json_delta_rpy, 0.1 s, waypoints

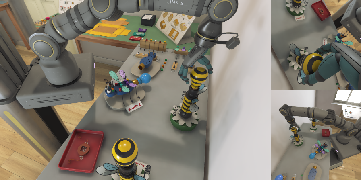R 561 -196 260, 46 -8 -88, -87 16 -47, 68, tips 13 -2 104, 20 79 105, 5 78 105. Base. Camera 286 -567 594, 11 71 -70, 99 -16 -2

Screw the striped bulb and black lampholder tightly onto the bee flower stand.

{"arm": {"position": {"x": 0.0, "y": 0.0, "z": 8.0}, "rotation": {"roll": 0.0, "pitch": 0.0, "yaw": 26.4}, "grip": 0.83, "thumb": {"thumb_x": 0.4, "thumb_y": 0.9, "thumb_z": 0.0}, "index": {"index_x": -0.1, "index_y": 0.4, "index_z": -0.1}, "middle": {"middle_x": -0.1, "middle_y": 0.3, "middle_z": 0.0}}, "base": {"forward": 0.8, "left": -0.3, "turn_left": 0.0}}
